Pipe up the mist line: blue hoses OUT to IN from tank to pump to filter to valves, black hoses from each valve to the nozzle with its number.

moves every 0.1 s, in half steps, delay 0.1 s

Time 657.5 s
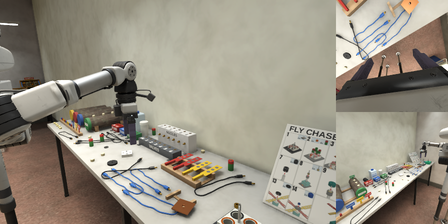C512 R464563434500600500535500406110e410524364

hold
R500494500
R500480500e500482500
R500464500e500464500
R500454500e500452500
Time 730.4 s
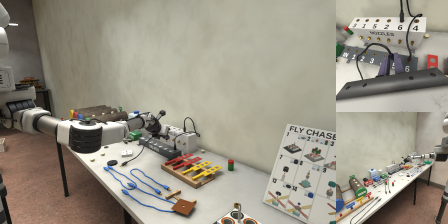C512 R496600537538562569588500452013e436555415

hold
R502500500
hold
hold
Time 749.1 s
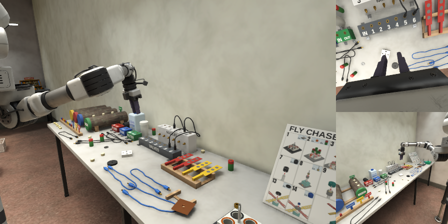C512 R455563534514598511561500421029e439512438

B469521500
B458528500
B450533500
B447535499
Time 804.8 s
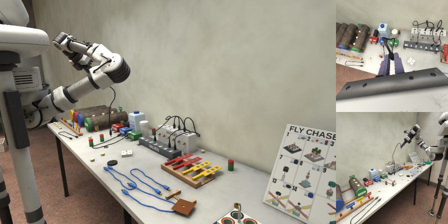C512 R401511547534570562588500452013e451502462

hold
hold
hold
hold
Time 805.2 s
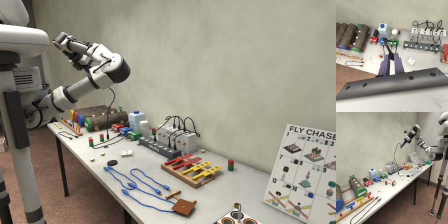C512 R401511547534570562588500452013e451502462

hold
hold
hold
hold
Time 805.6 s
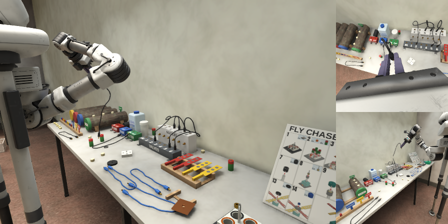C512 R401511547534570562588500452013e451502462

hold
hold
hold
hold
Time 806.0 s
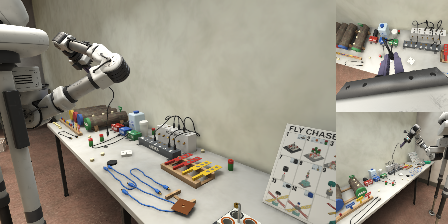C512 R401511547534570562588500452013e451502462

hold
hold
hold
hold
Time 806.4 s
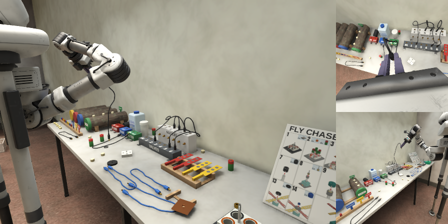C512 R401511547534570562588500452013e451502462

hold
hold
hold
hold
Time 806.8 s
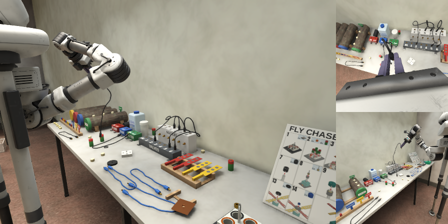C512 R401511547534570562588500452013e451502462

hold
hold
hold
hold
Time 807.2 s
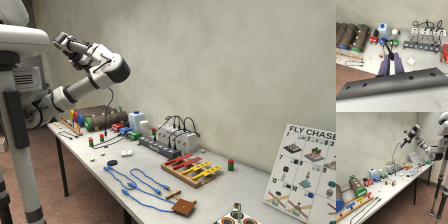C512 R401511547534570562588500452013e451502462

hold
hold
hold
hold
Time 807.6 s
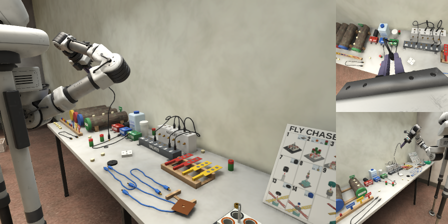C512 R401511547534570562588500452013e451502462

hold
hold
hold
hold
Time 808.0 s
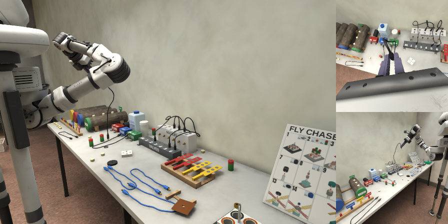C512 R401511547534570562588500452013e451502462

hold
hold
hold
hold
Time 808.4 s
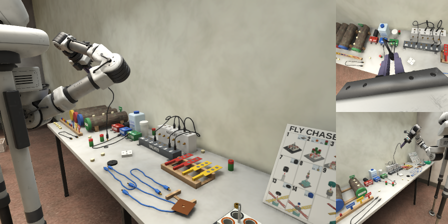C512 R401511547534570562588500452013e451502462

hold
hold
hold
hold
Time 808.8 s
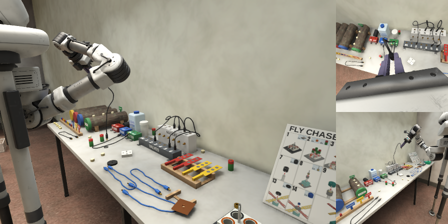C512 R401511547534570562588500452013e451502462

hold
hold
R502520498
R504542496
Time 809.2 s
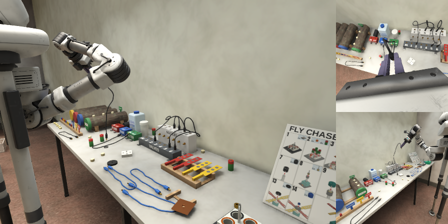C512 R401512547534570562588500452013e451502462

R505570491
R509588491e518542480
R517604494e521554473
R528606501502500500500e519560472
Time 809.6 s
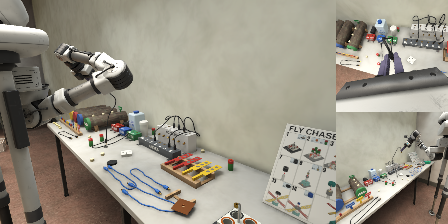C512 R403529545535570562588500452013e455511458

R546600513504500500500
R561590523506500497500
R572580532507500495500
R574576534507500495500e509568455
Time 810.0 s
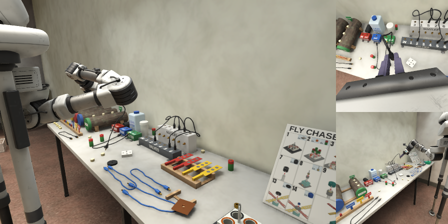C512 R414548550535567565588500452013e459526451

R577576535507500495500e505564455
R579576535509502495500e502568462
R581574535509502495500e500566464
R581574535509500495500
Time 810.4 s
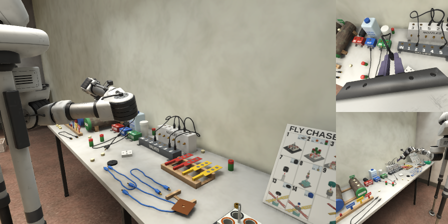C512 R429563557538562568587501451013e459540443

R581574535507500493500
R579576535509500493500
R579576535509500495500e490560483
R581576535509500495500e490552485
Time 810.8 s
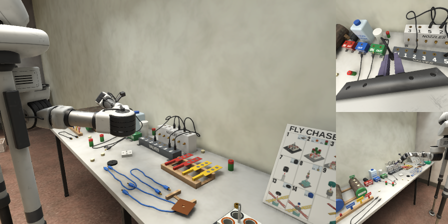C512 R445579564540557572588500452013e457553438

R581574535507500495500
R579576535505500495500
R576572533506502497500
R570564530504502498500e493536513
